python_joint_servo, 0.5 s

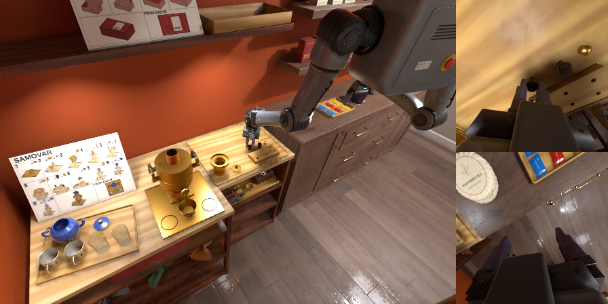R joints -15 6 -5 120 25 -96 -15, 367 -270 1066, 16 -1 -99, -7 -100 0, 94. L joints 6 5 6 59 -11 -65 -27, 415 316 823, 0 0 -100, -50 -86 0, 22. Torso joints 701. Base. Camera -566 763 1732, 71 -22 -67, -28 -96 3
right.servo_j([-0.260, 0.101, -0.087, 2.097, 0.444, -1.683, -0.256])
right.gripper.move(0.094)
left.servo_j([0.097, 0.092, 0.101, 1.032, -0.185, -1.132, -0.469])
left.gripper.move(0.022)
torso.move(0.701)
base.move(0.000, 0.000, 0.000)

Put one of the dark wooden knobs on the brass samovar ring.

left.servo_j([-0.030, 0.043, 0.332, 1.386, -0.234, -1.363, -0.406])
left.gripper.move(0.013)
